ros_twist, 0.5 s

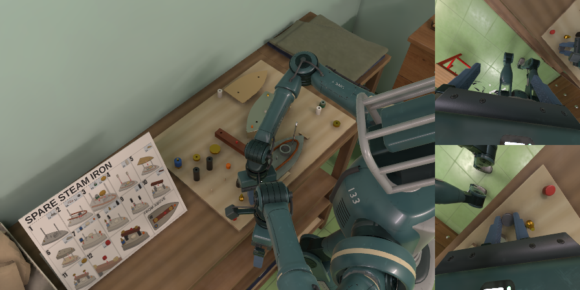R 371 -68 29, -9 14 -99, 84 54 0, 26. L 299 187 266, 0 0 -100, 0 -100 0, 110. Base. Camera 245 739 1361, 18 -58 -79, -95 -31 0

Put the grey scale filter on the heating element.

right_twist: {linear: {x: -0.009, y: -0.015, z: 0.066}, angular: {x: 0.00, y: 0.00, z: 0.09}}
right_gripper: {position: 0.022}
left_twist: {linear: {x: 0.000, y: 0.000, z: 0.000}, angular: {x: 0.00, y: 0.00, z: 0.00}}
left_gripper: {position: 0.110}
cmd_vel: {linear: {x: 0.000, y: 0.000}, angular: {z: 0.000}}
